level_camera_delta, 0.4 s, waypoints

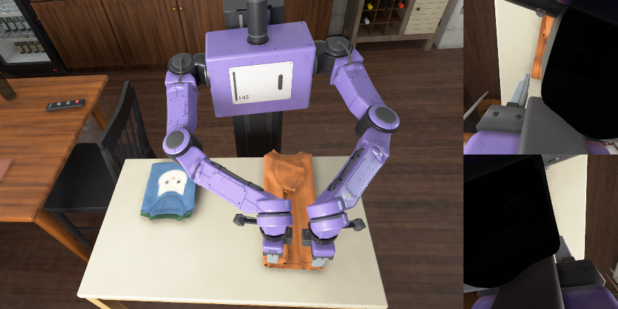R 39 823 345, 0 100 1, -13 1 -99, 44. L 153 823 332, 0 100 0, 4 0 100, 44. Base. Camera 894, -7 76 64, 100 9 0

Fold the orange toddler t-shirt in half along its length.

R500503495499494500500 L497502500500504500500 B500500500
